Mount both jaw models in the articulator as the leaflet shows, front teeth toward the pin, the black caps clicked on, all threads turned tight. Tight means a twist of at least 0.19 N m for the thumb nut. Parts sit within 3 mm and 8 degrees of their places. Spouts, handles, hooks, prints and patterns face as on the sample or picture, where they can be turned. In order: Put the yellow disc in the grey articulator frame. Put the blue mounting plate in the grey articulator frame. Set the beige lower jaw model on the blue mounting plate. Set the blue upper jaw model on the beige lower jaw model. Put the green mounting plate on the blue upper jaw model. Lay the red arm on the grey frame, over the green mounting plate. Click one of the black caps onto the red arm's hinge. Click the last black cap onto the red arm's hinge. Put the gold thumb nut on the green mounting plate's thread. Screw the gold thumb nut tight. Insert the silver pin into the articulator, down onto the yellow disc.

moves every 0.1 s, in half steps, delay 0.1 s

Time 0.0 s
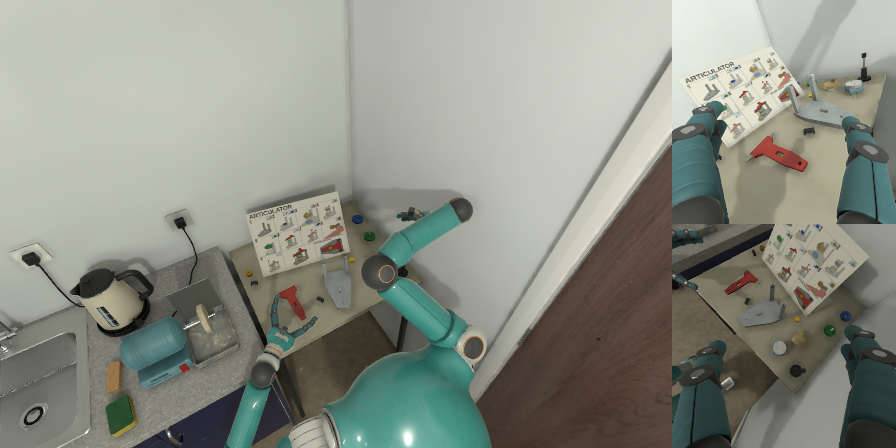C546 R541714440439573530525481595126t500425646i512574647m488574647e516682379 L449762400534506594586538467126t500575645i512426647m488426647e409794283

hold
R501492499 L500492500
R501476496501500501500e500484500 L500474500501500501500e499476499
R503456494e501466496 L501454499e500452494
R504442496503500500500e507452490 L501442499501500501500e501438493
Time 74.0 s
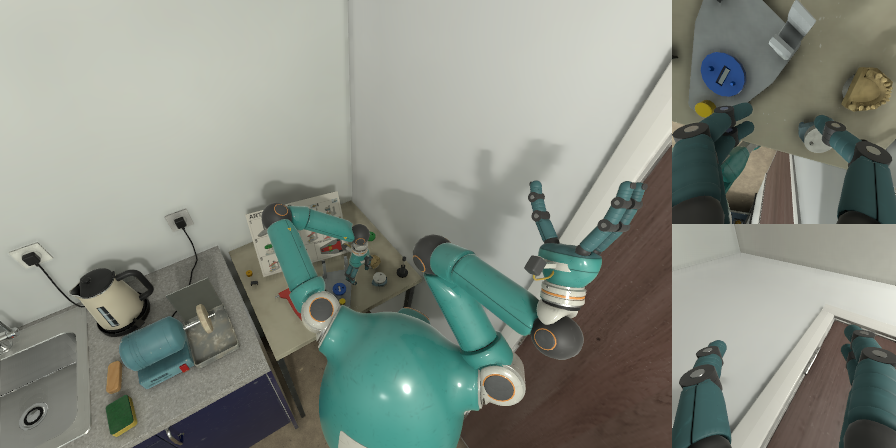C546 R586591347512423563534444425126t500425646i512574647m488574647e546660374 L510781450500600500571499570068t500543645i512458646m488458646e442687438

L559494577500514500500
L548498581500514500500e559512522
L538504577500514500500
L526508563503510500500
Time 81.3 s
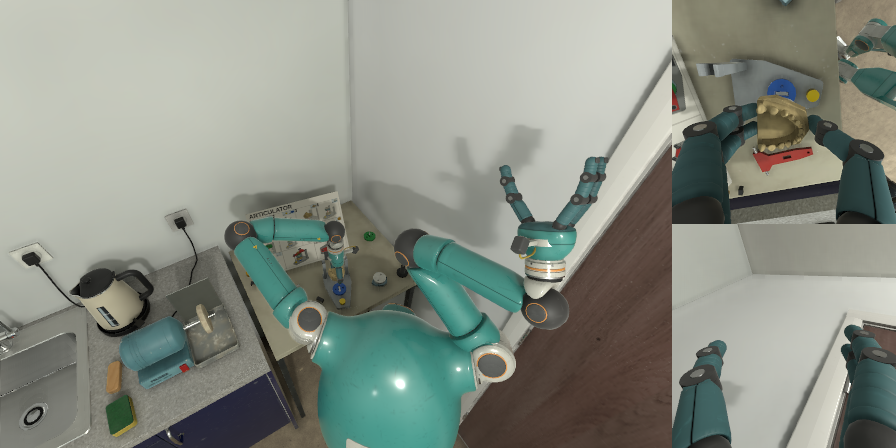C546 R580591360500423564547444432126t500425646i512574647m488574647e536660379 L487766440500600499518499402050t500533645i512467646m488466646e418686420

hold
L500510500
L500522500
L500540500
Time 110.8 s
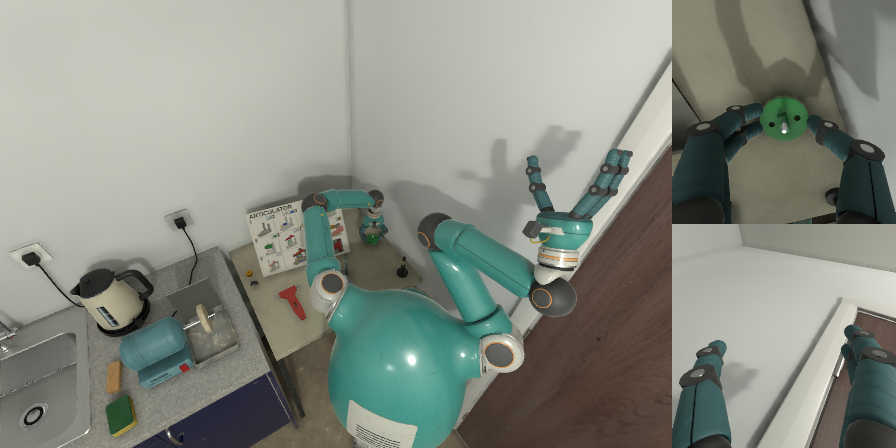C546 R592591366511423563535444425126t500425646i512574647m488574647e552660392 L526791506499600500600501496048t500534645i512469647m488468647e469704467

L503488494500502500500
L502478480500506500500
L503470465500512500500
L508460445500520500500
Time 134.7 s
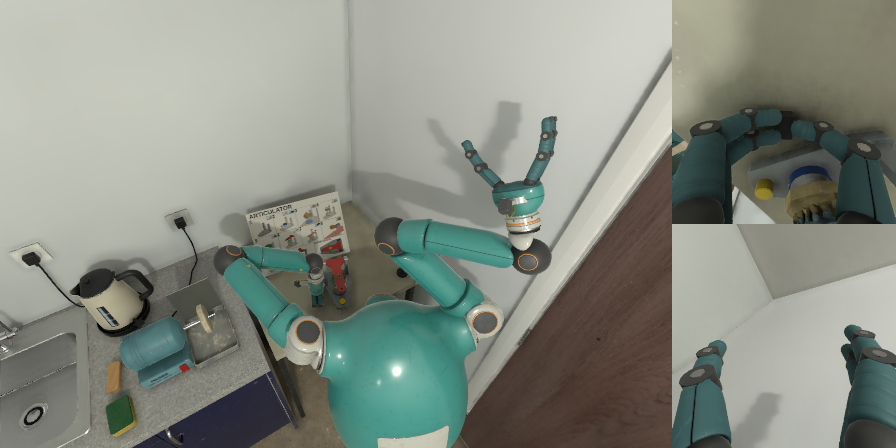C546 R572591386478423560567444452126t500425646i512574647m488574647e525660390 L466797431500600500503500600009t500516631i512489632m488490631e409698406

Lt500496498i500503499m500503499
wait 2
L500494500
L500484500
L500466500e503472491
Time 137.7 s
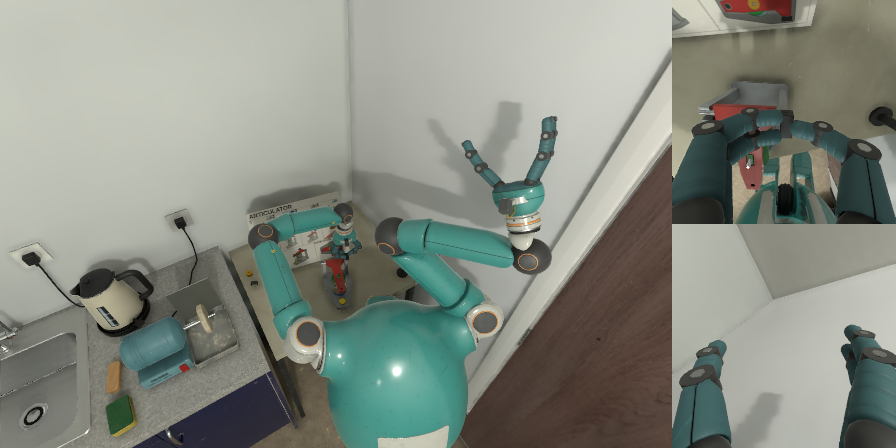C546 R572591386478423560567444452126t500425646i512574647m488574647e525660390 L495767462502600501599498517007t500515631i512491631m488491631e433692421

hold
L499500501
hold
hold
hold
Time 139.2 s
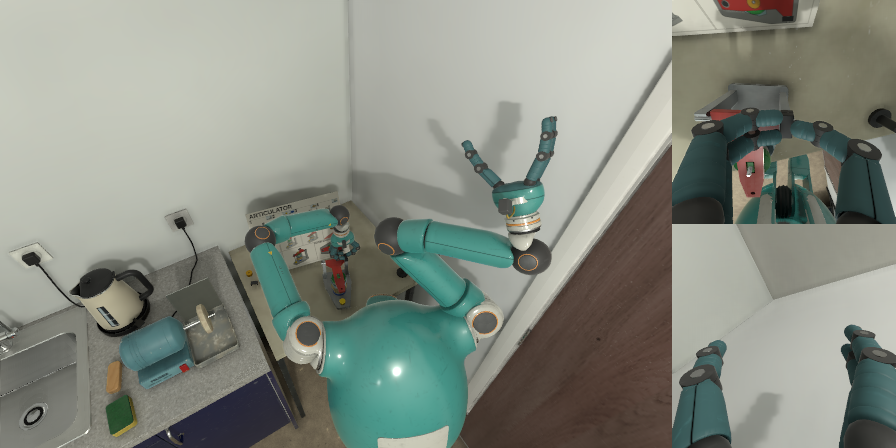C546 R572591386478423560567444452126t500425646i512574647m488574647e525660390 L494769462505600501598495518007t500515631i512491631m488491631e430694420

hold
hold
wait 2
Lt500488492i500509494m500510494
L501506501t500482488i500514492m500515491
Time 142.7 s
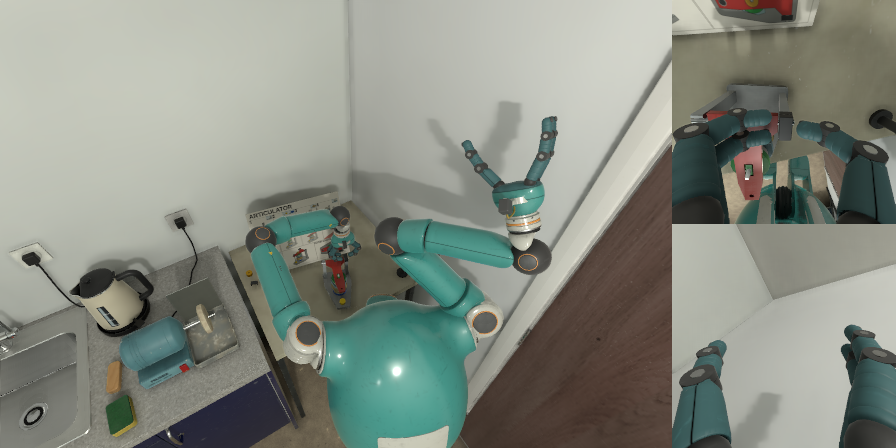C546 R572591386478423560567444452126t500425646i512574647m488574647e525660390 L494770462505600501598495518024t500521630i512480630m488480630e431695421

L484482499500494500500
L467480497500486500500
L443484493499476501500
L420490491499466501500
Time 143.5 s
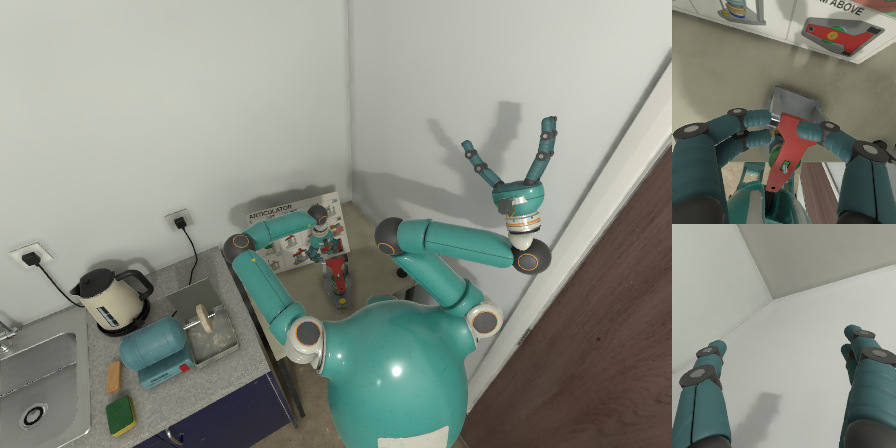C546 R572591386478423560567444452126t500425646i512574647m488574647e525660390 L471766461503600502586496551024t500521630i512480630m488480630e415691409

L385506491499450501500
L384510490497450503500
L384506490497450503500
L385506491499450501500
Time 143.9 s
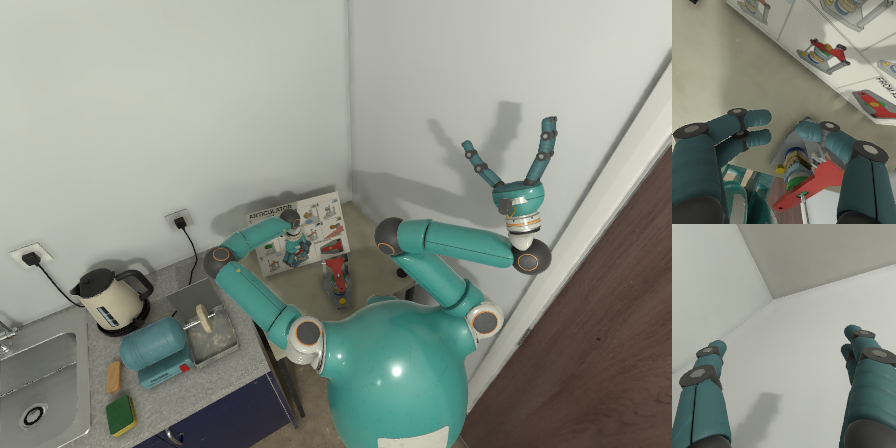C546 R572591386478423560567444452126t500425646i512574647m488574647e525660390 L446767459502600502561497579024t500521630i512480630m488480630e404692397

L385508491499450501500
L385508491499450501500e476500458
L388508491499450501500
L392508492499452501500
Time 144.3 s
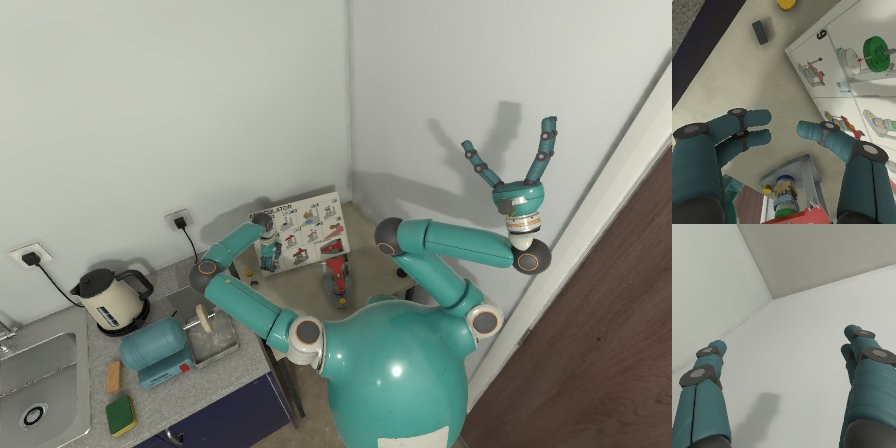C546 R572591386478423560567444452126t500425646i512574647m488574647e525660390 L418769457500600501524499597024t500521630i512480630m488480630e396693385

L405516490499458501500
L423528494499466501500
L449540496500478500500
L472550498500488500500
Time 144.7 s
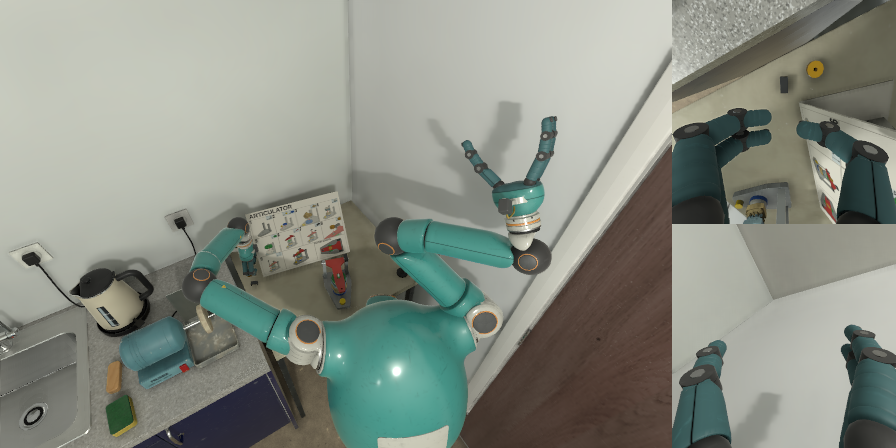C546 R572591386478423560567444452126t500425646i512574647m488574647e525660390 L401772455500600500497500600024t500521630i512480630m488480630e394695383

L489558500
L497560500
L500554500500500500500
L500544500
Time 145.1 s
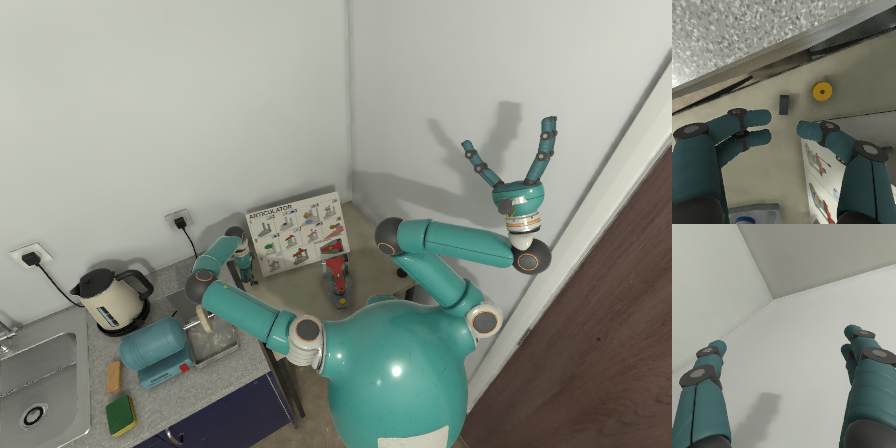C546 R572591386478423560567444452126t500425646i512574647m488574647e525660390 L397785455500600500492500600024t500521630i512480630m488480630e393701385

L500530500
L500518500
hold
hold
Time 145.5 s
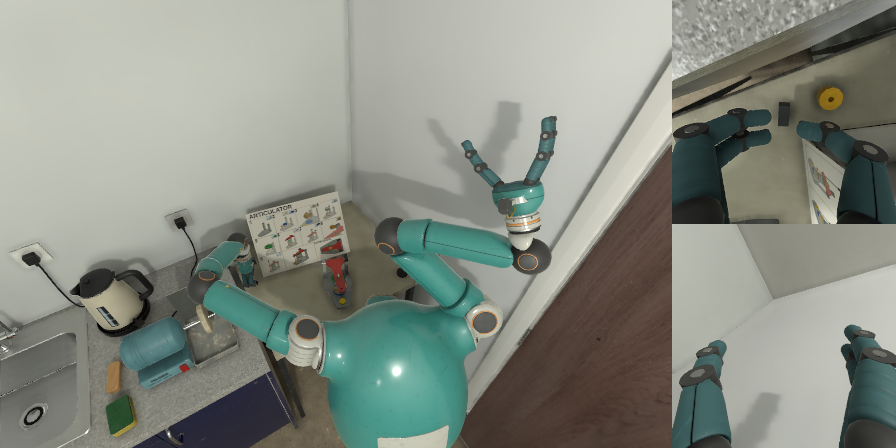C546 R572591386478423560567444452126t500425646i512574647m488574647e525660390 L397791455500600500491500600024t500521630i512480630m488480630e393702386

hold
L501508499
L503516500
L503524500e505504510
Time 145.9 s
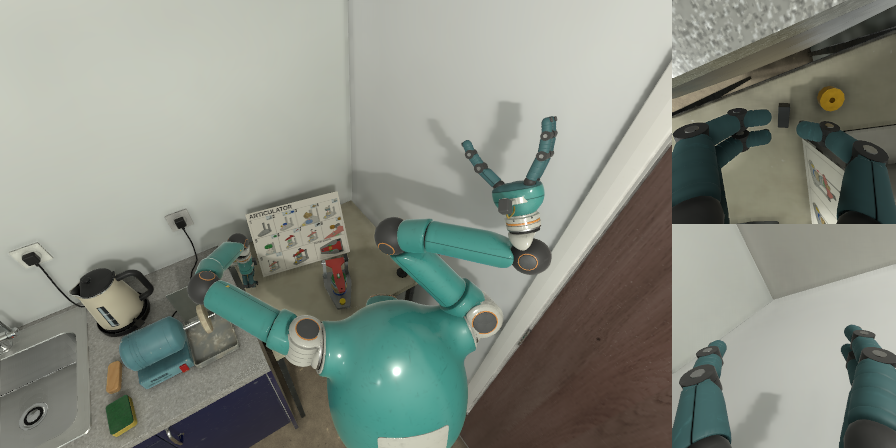C546 R572591386478423560567444452126t500425646i512574647m488574647e525660390 L397793455500600500491500600024t500521630i512480630m488480630e394703386

L501526501
L501520501
L500516500
hold
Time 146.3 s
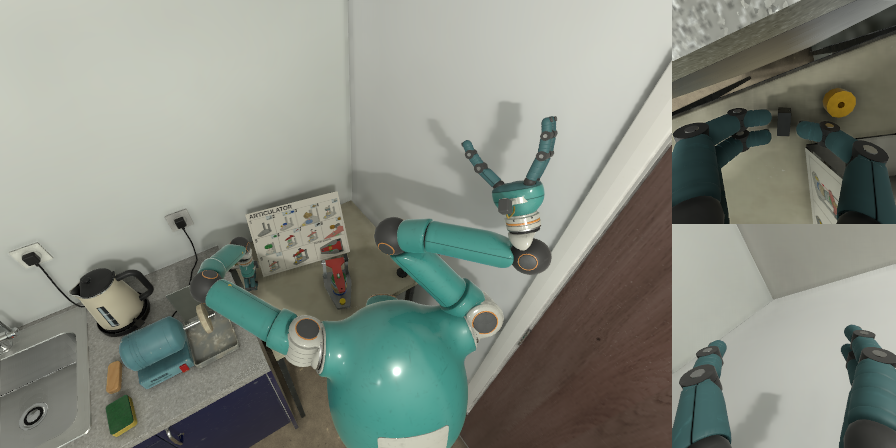C546 R572591386478423560567444452126t500425646i512574647m488574647e525660390 L397797455500600500491500600024t500521630i512480630m488480630e394704388

hold
Lt500496500i500504500m500504500
Lt500495500i500505500m500505500
hold
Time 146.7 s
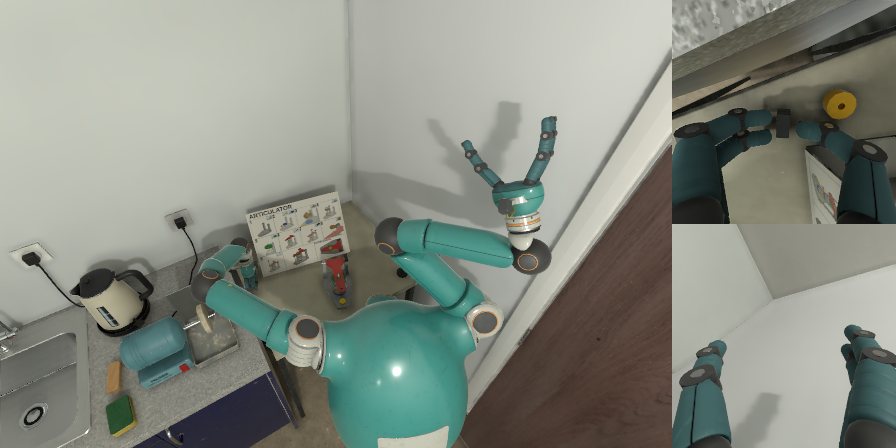C546 R572591386478423560567444452126t500425646i512574647m488574647e525660390 L397797455500600500491500600019t500518630i512482630m488482630e394705388

Lt500497500i500505500m500505500
Lt500497500i500505500m500505500
Lt500497500i500505500m500505500
Lt500497500i500505500m500505500
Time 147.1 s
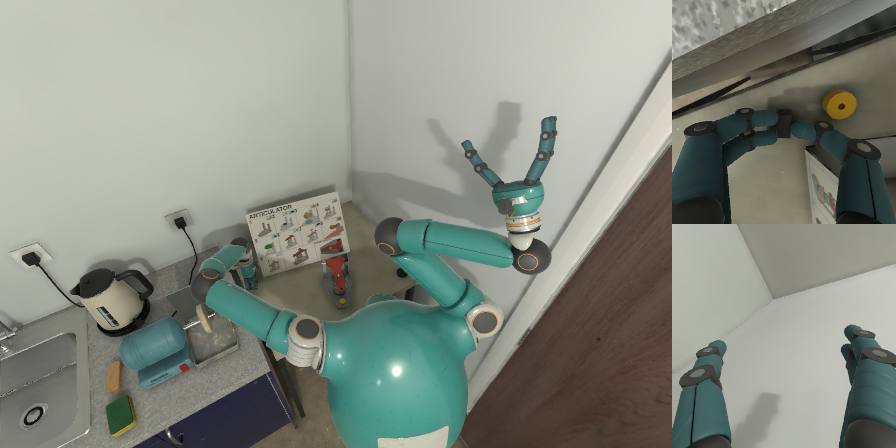C546 R572591386478423560567444452126t500425646i512574647m488574647e525660390 L397797455500600500491500600011t500515630i512487631m488487630e394705388

Lt500500499i500501500m500501500
Lt500498497i500502498m500502498
Lt500497497
Lt500496498i500503499m500503499
hold
Lt500496499
Lt500495498i500503499m500503499
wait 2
L500496497
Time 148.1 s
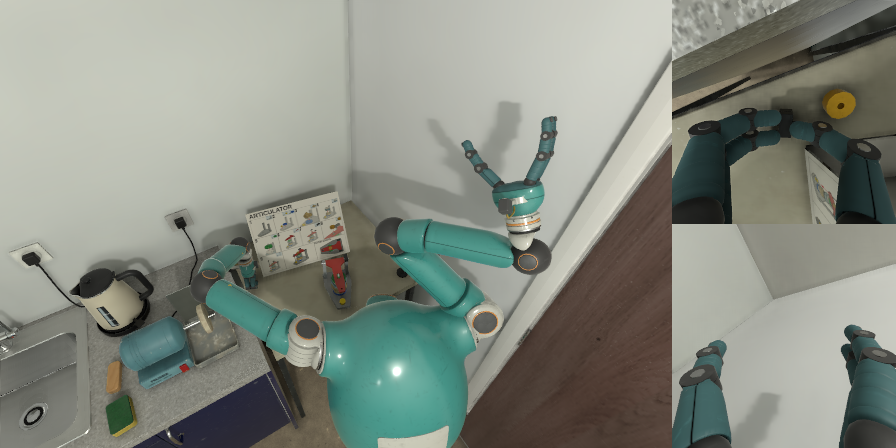C546 R572591386478423560567444452126t500425646i512574647m488574647e525660390 L397797455500600500491500600008t500514629i512489630m488489630e394704388

L500486497t500494497i500504498m500504498
L500468500t500493496i500506497m500505497
L501452501
L501438501t500492496m500506497
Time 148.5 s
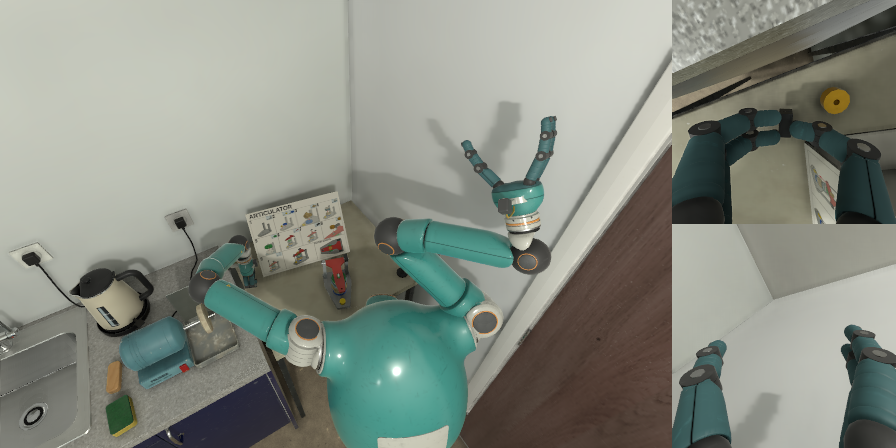C546 R572591386478423560567444452126t500425646i512574647m488574647e525660390 L397792455500600500491500600008t500514630i512489631m488489630e394703387

L501430501
L509430503499504501500t500491495i500507496m500507496
L518436501499512501500
L540446502500524500500
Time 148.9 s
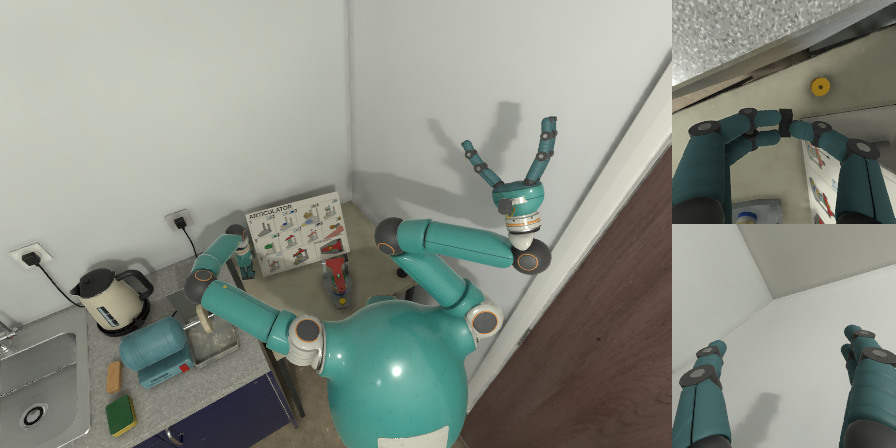C546 R572591386478423560567444452126t500425646i512574647m488574647e525660390 L399776455499600500495500600008t500514630i512489630m488489630e394697383

L561460502499534499500
L584474504499548499500e513482518
L602482508500558500500
L612486506500562500500
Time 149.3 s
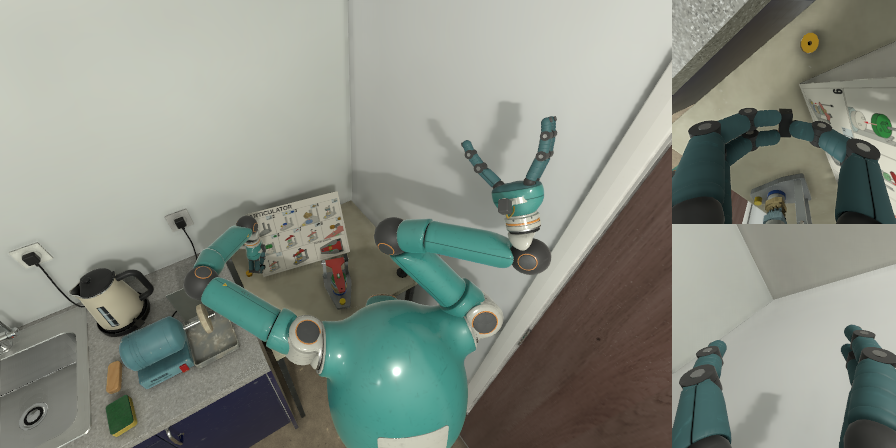C546 R572591387478423560567444452126t500425646i512574647m488574647e525660390 L416770456500600500528500596008t500514630i512489630m488489630e396693386

L613488505499564499500
L613488505499564499500
L612490506500564500500e533488544
L612488506500564500500
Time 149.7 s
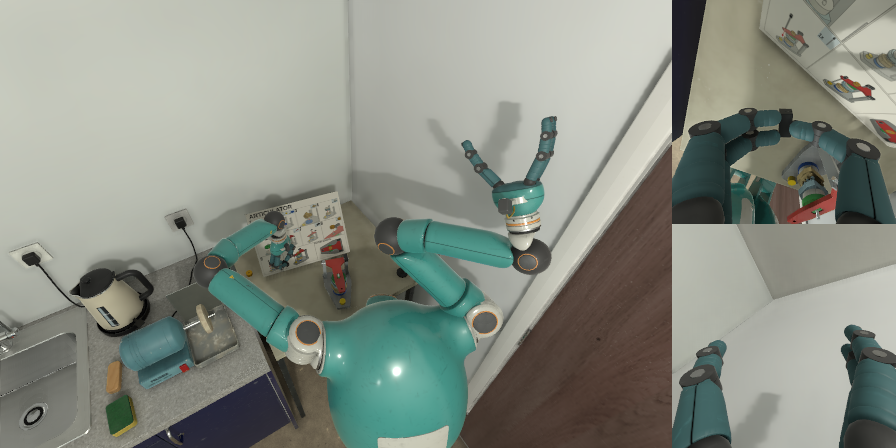C546 R572591386478423560567444452126t500425646i512574647m488574647e525660390 L437767456500600500565501576008t500514630i512489630m488489630e400692392

L612488506499562499500
L606492504499560499500
L598496504500556497500
L581500504501546499500
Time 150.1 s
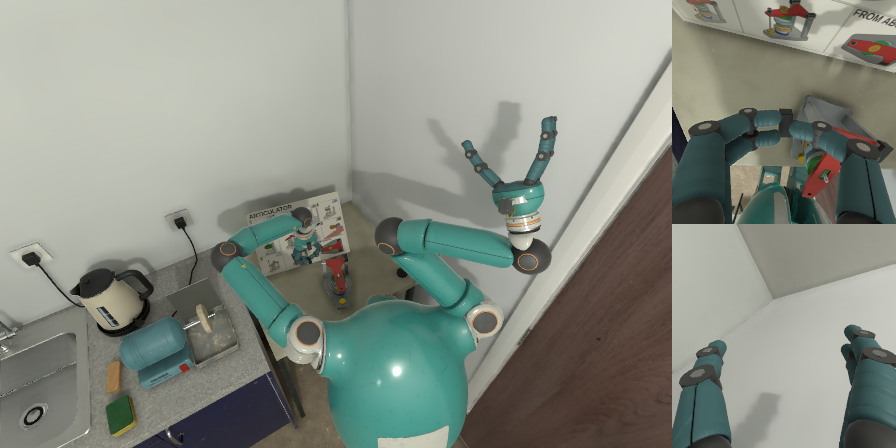C546 R572591386478423560567444452126t500425646i512574647m488574647e525660390 L463765458500600499594501535008t500514630i512489630m488489630e411691406

L558506502500532500500e535496530
L534508502500518500500e522498518
L516506501500508497500
L503506500
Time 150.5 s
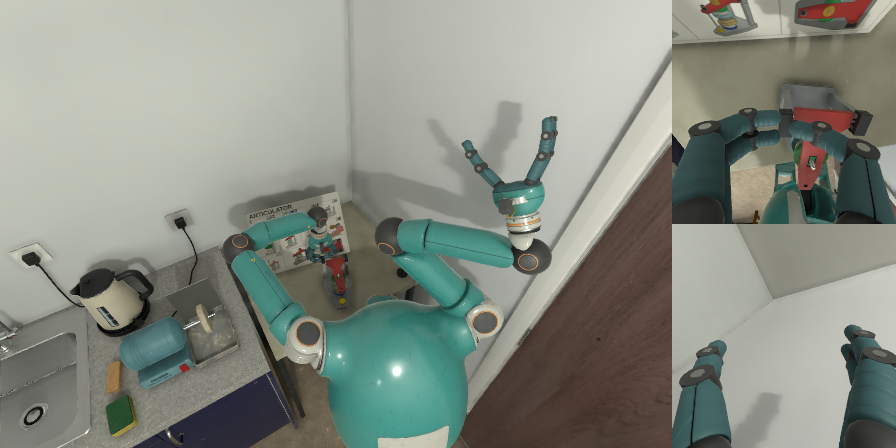C546 R572591386478423560567444452126t500425646i512574647m488574647e525660390 L472767458500600500598500519008t500514630i512489630m488489630e416691410

L500502500500500500500
hold
L500500500
hold
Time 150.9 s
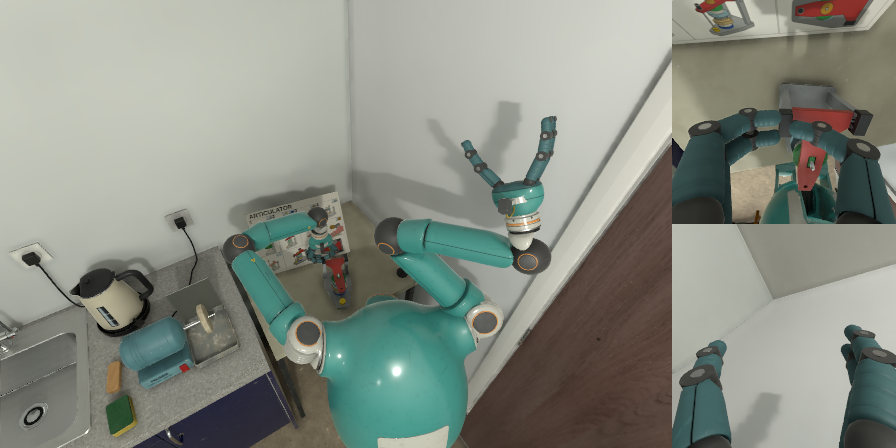C546 R572591386478423560567444452126t500425646i512574647m488574647e525660390 L472767458500600500598500518008t500514630i512489630m488489630e416692411

L497502500501504496500
L497502500503508494500
L497504500503508494500
L500508500503504494500
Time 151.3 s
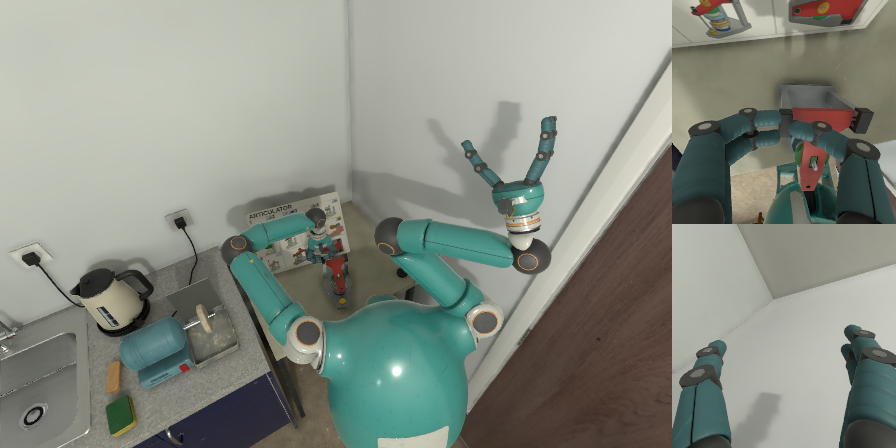C546 R572591386478423560567444452126t500425646i512574647m488574647e525660390 L472767458503600501599497514008t500514630i512489630m488489630e415692409

L500510500
L500510500
L500510500
L500510500
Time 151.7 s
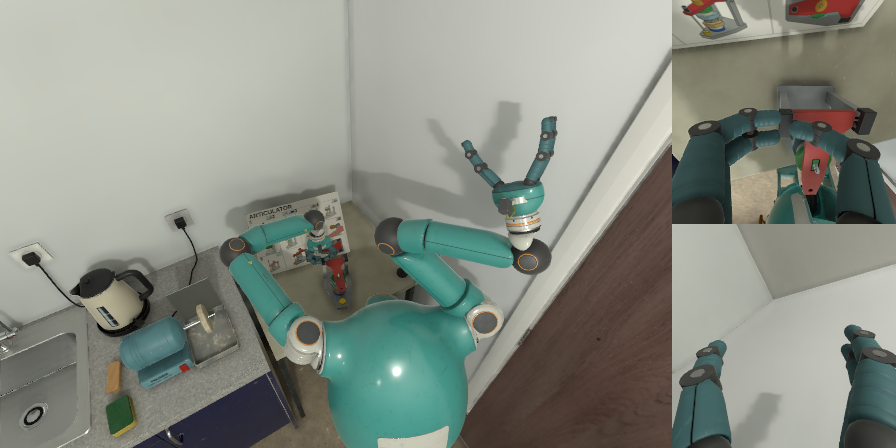C546 R572591386478423560567444452126t500425646i512574647m488574647e525660390 L472769458505600502599495514008t500514630i512489630m488489630e414694409

L499508499
L499500499
hold
hold
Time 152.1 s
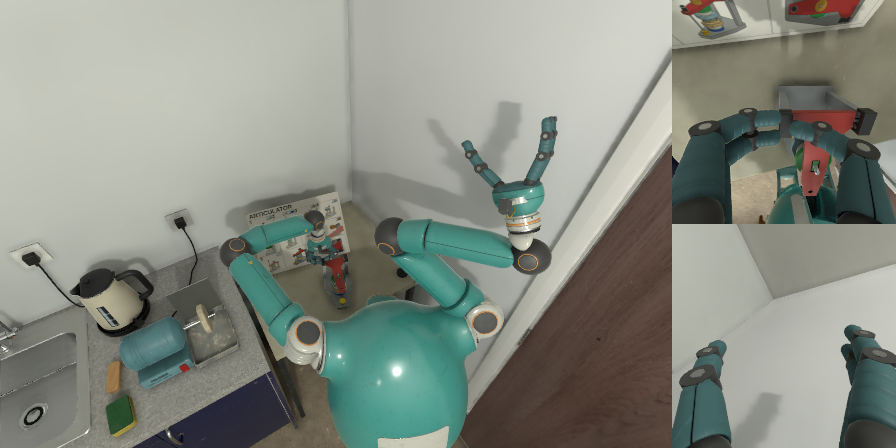C546 R572591387478423560567444452126t500425646i512574647m488574647e525660390 L472769458505600502599495514008t500514630i512489630m488489630e414694409

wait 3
L500504500t500485490i500511494m500511494
L500510500t500480485i500516491m500515491
L500514500m500516491
L500520500
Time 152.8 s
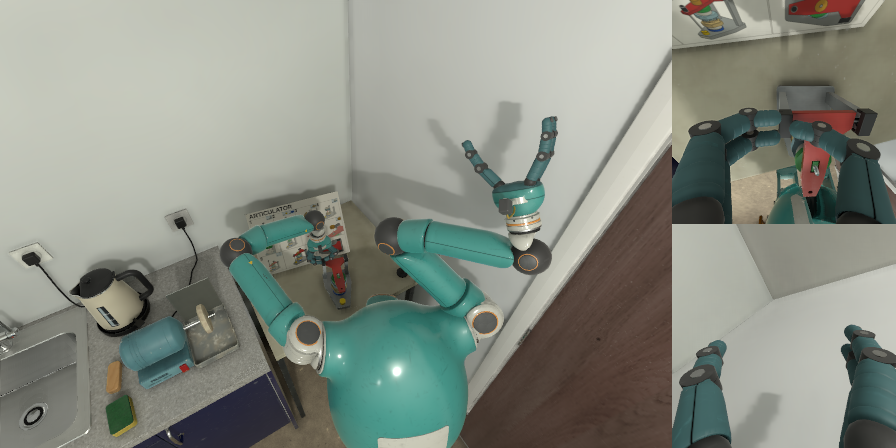C546 R572591386478423560567444452126t500425646i512574647m488574647e525660390 L472770458505600502599495514008t500514630i512489630m488489630e414694409

L499524499
L499528499
L499530499
L499532499
hold
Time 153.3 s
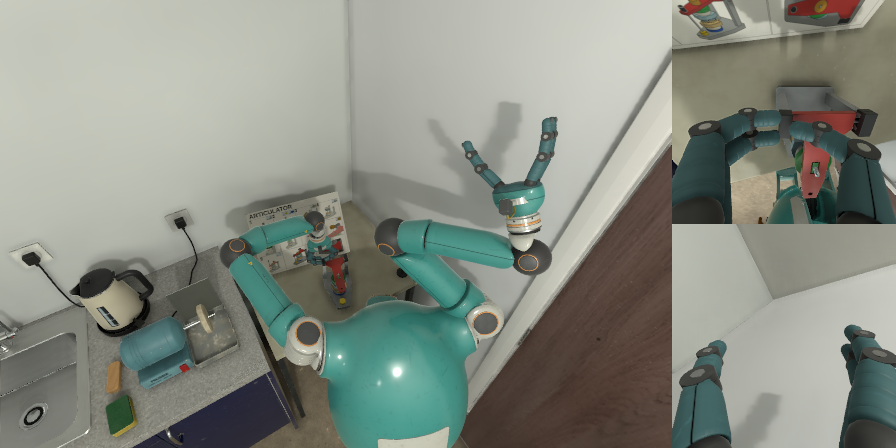C546 R572591386478423560567444452126t500425646i512574647m488574647e525660390 L472770458505600503599495514008t500514629i512489630m488489629e414694409

hold
L499524499
L499518499
L500512500
L500508500t500485491i500513494m500513494
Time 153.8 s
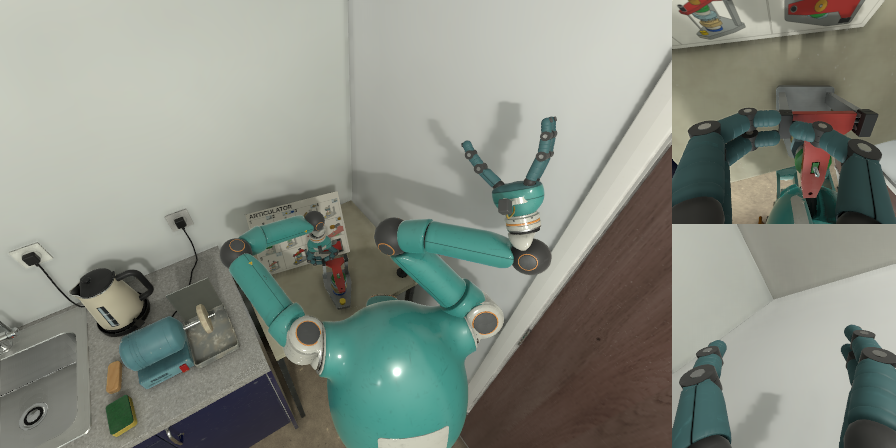C546 R572591386478423560567444452126t500425646i512574647m488574647e525660390 L472770458505600502599495514008t500514629i512489630m488489630e414694409

L500508500t500495497i500505498m500505498
Lt500501500i500499500m500499500
L500508500t500502500i500498500m500498500
Lt500504500i500496500m500496500
Lt500505500i500495500m500495500
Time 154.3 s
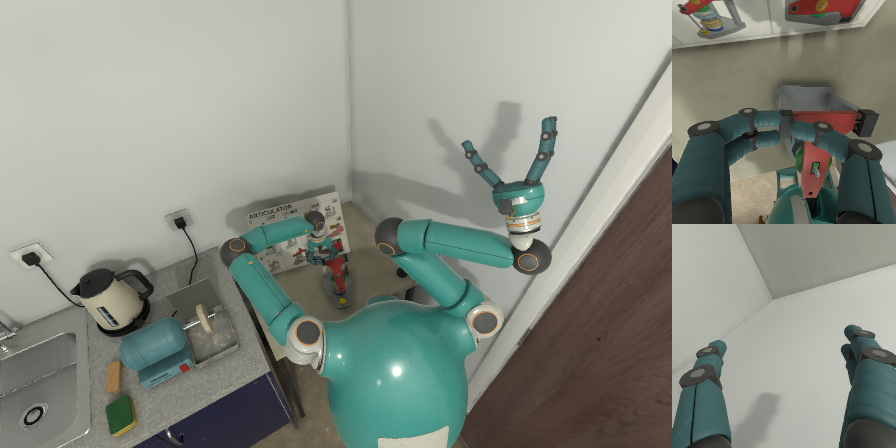C546 R572591386478423560567444452126t500425646i512574647m488574647e525660390 L472770458505600502599495514009t500515629i512489630m488489629e414694409

Lt500507500i500492500m500493500
L500500500500502500500t500504501i500494501m500494501
hold
hold
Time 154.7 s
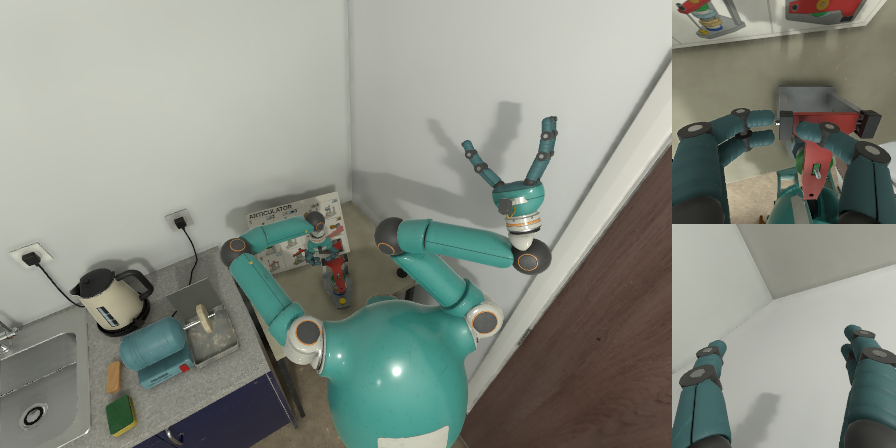C546 R572591386478423560567444452126t500425646i512574647m488574647e525660389 L472770458504600502599495513023t500522629i512481630m488482630e414694410

Li500499500
Lm500499500
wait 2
L500496500
L497488500500498500500t500503499i500496500m500496500
L484478502500492500500t500505499i500494500m500494500
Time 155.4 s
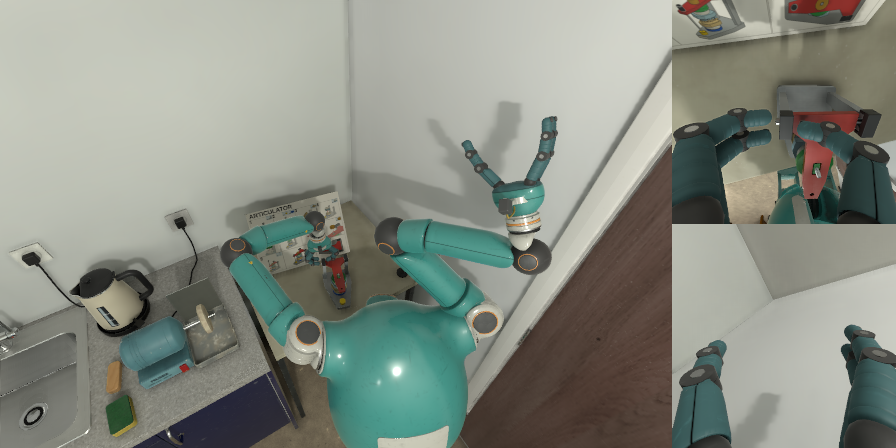C546 R572591386478423560567444452126t500425646i512574647m488574647e525660390 L472770458504600501599495513025t500522630i512480630m488480630e414694410

L466474504500482500500t500505500
L441472508499470501500
L420474510499460501500
L400480510499452501500
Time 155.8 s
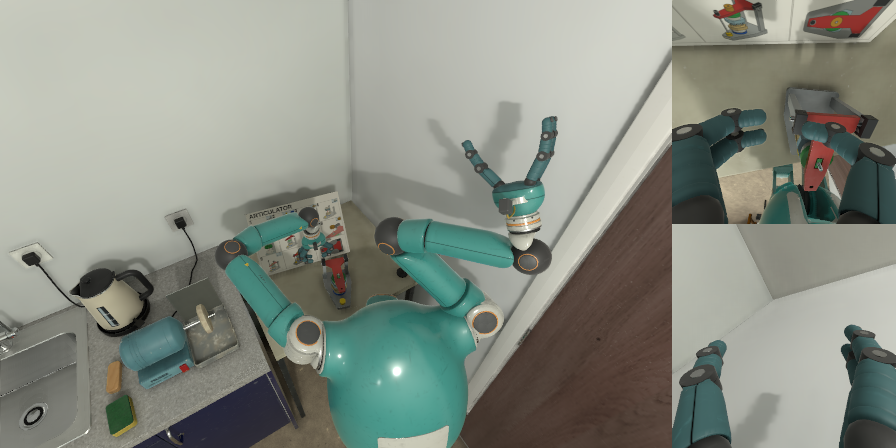C546 R572591386478423560567444452126t500425646i512574647m488574647e525660390 L465765459504600502597496526035t500527630i512475631m488474631e411692405

L389484511499446501500e465490453
L384486512499444501500
L386484514499444501500
L386488514497444503500
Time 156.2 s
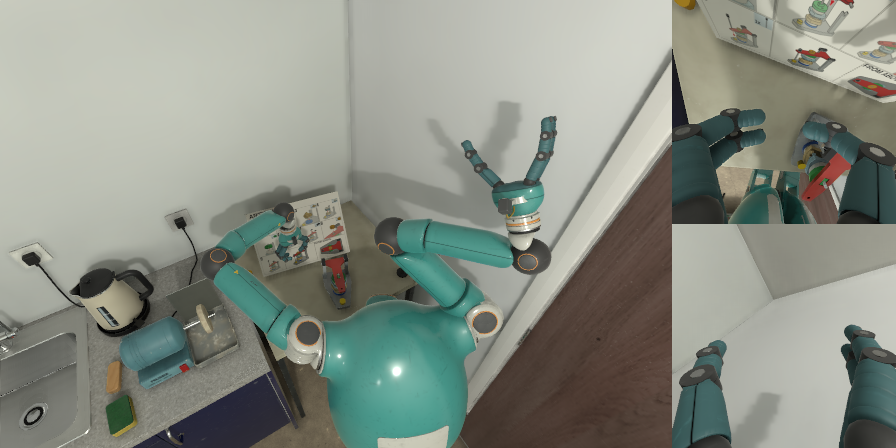C546 R572591386478423560567444452126t500425646i512574647m488574647e525660390 L439760462502600502577497564036t500527630i512474631m488474631e402691394

L386488514497444503500
L384486512499444501500
L387484512499444501500
L390488512499444501500e500500500
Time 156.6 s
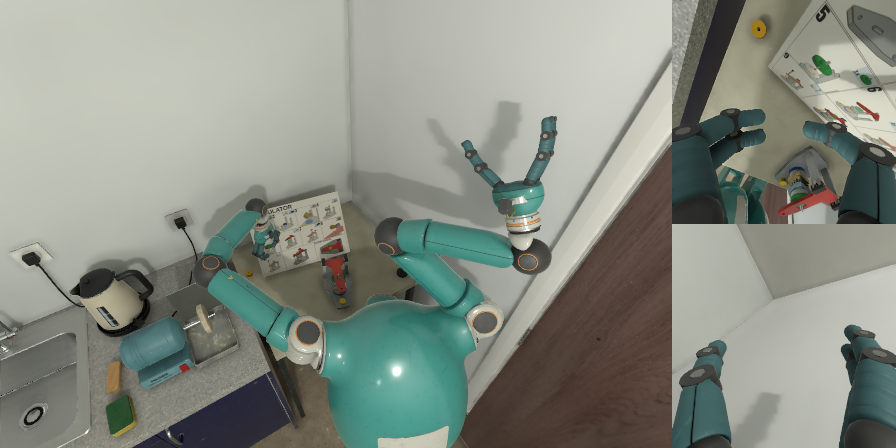C546 R572591386478423560567444452126t500425646i512574647m488574647e525660390 L417758465501600501548498588036t500527630i512474631m488474631e399692391

L396494512499448501500
L415506511499458501500
L437526506499468501500
L462540505499482501500
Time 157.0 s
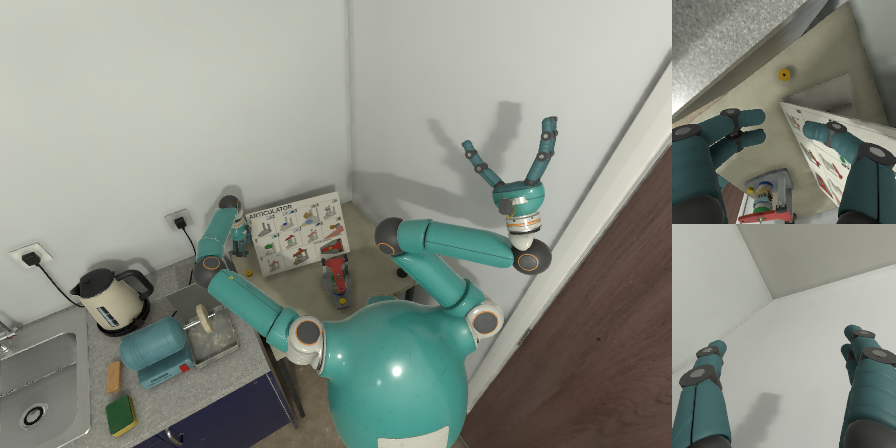C546 R572591386478423560567444452126t500425646i512574647m488574647e525660390 L394757467500600500510500600036t500527630i512474631m488474631e400694393

L480554503500492500500
L493564502
L499566499
L501568499
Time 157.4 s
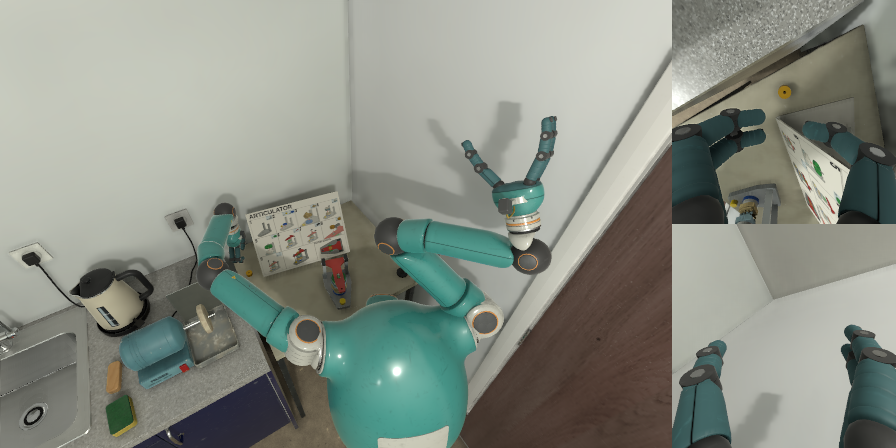C546 R572591386478423560567444452126t500425646i512574647m488574647e525660389 L390769468501600500504500600036t500527630i512474631m488474631e399700394

L501568501
L500568500
L500564500
L500556500
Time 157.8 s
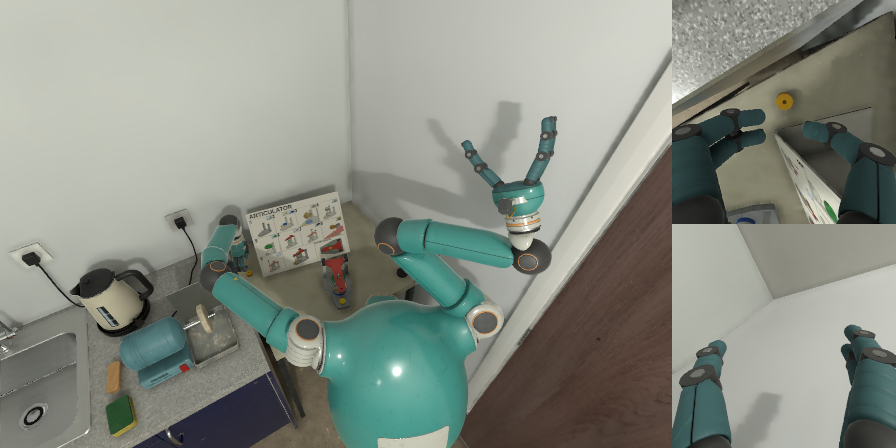C546 R572591386478423560567444452126t500425646i512574647m488574647e525660389 L390783468501600500504500600036t500527630i512474631m488474631e399706396

L500546500
L500532500
L500520500e504502507
Le503496506
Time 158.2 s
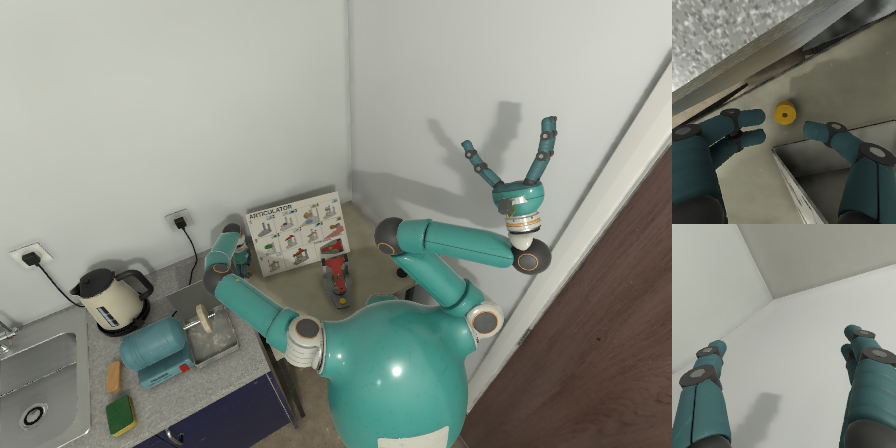C546 R572591386478423560567444452126t500425646i512574647m488574647e525660390 L390792468501600500504500600036t500527630i512474631m488474631e399709397

hold
L499500499499498501500
hold
L500500500500500500500
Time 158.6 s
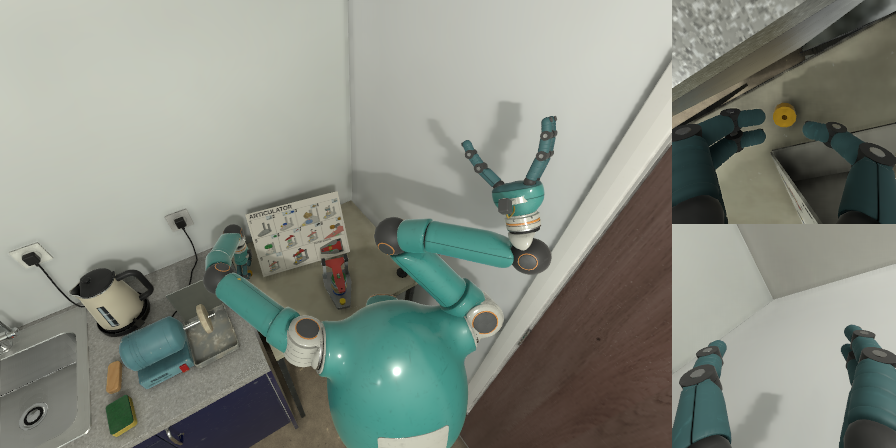C546 R572591386478423560567444452126t500425646i512574647m488574647e525660390 L390793468500600500503500600036t500527630i512474631m488474631e400709398

hold
L500502500
L500506500
L500512500
L500518500
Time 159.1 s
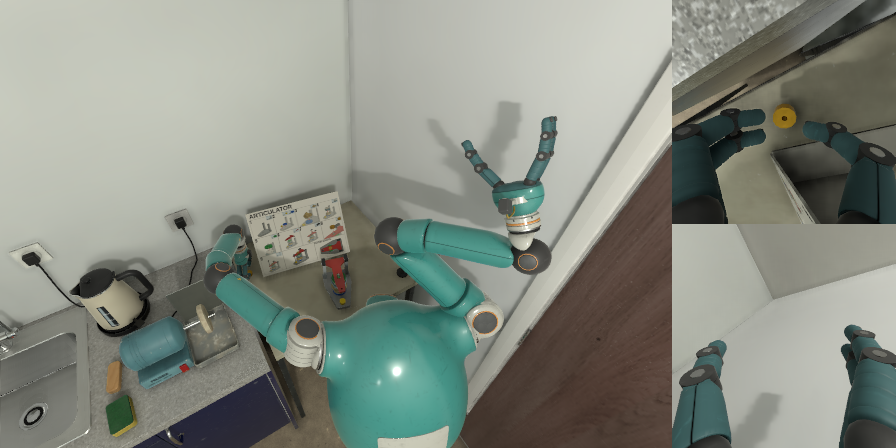C546 R572591386478423560567444452126t500425646i512574647m488574647e525660390 L390793468500600500503500600036t500527630i512474631m488474631e400709398

L500522500
L501522501
L501520501
L500514500
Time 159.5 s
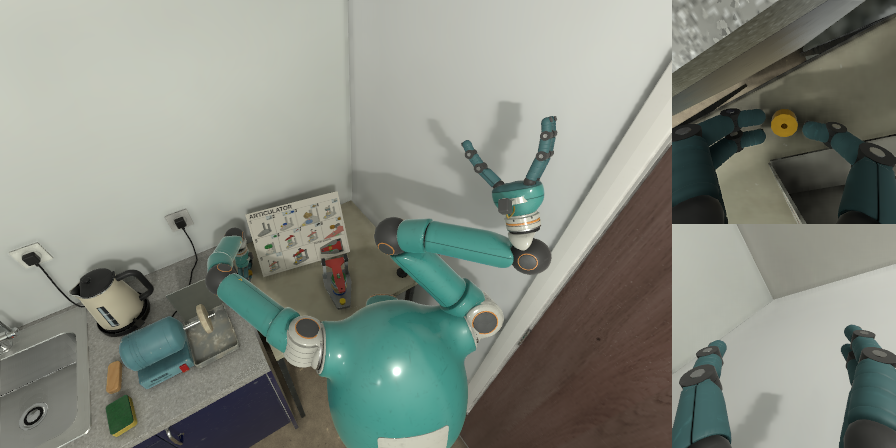C546 R572591386478423560567444452126t500425646i512574647m488574647e525660390 L390798468500600500503500600036t500527630i512474631m488474631e400712399

L499508501
hold
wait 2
Lt500492500i500505500m500505500
hold
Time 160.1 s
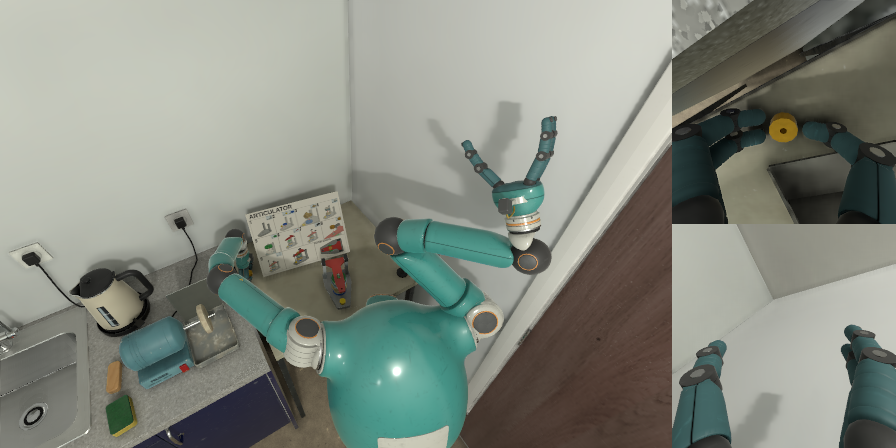C546 R572591386478423560567444452126t500425646i512574647m488574647e525660390 L390799468500600500503500600036t500527630i512474631m488474631e401713399

Lt500494500i500505500m500505500
Li500505500m500505500
Lt500499500i500505500m500505500
Li500505500m500505500
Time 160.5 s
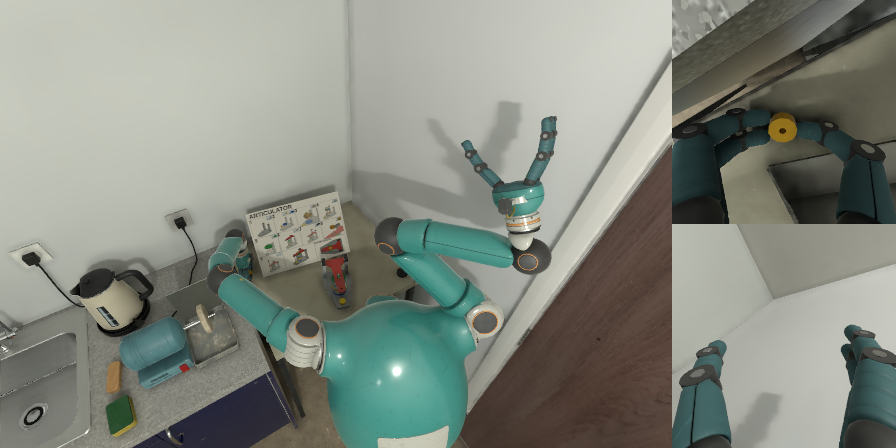C546 R572591386478423560567444452126t500425646i512574647m488574647e525660390 L390799468500600500503500600024t500520630i512479631m488479631e401713399

Li500505500m500501500
Lt500502500i500505500m500499500
Lt500498498i500502499m500503499
Lt500492495i500505497m500507497
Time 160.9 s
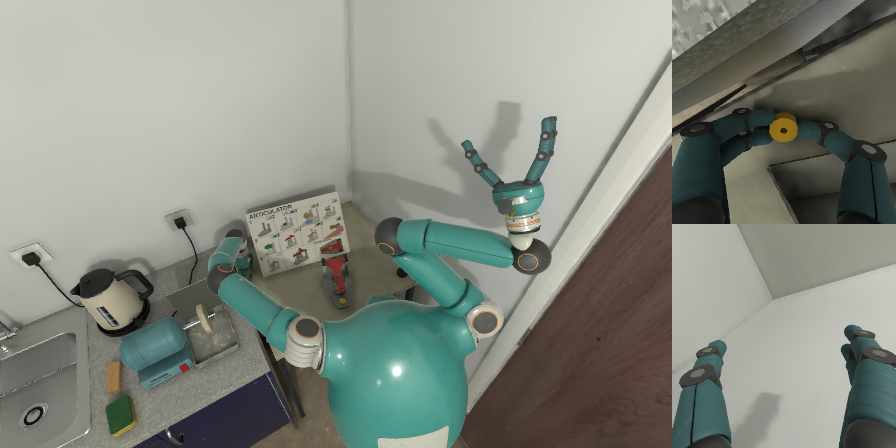C546 R572591386478423560567444452126t500425646i512574647m488574647e525660390 L390799468500600500503500600021t500521630i512484631m488482631e401713399

Lt500491495
Lt500493497m500505498
Lt500493497i500505497m500506497
Lt500491496i500506496m500508496
